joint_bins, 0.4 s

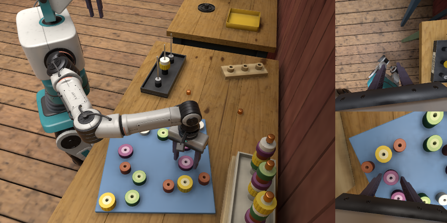R joints 113 88 -107 71 -92 96 -53, 358 -658 41, 0 0 -100, -59 81 0, 68. L joints 139 51 -93 121 -46 102 -54, 283 193 239, 1 0 -100, 79 -62 1, 40. Torso joints 384. Base. Camera 76 -1103 870, 29 62 -73, 91 -42 0

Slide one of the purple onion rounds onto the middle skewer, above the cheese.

124 128 126 129 130 123 128 136 128 128 128 128 128 128 128 80 128 128 128 128
